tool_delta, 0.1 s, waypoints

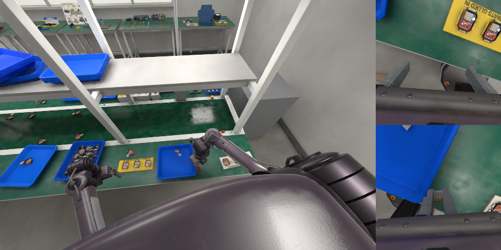R 64 753 266, 0 100 0, 80 0 60, 16. L -430 719 157, 0 100 0, 94 0 35, 110. Base. Camera 826, 0 81 59, 100 0 0

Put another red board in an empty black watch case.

R487523500500500522498 L500499500500500500500 B501500500
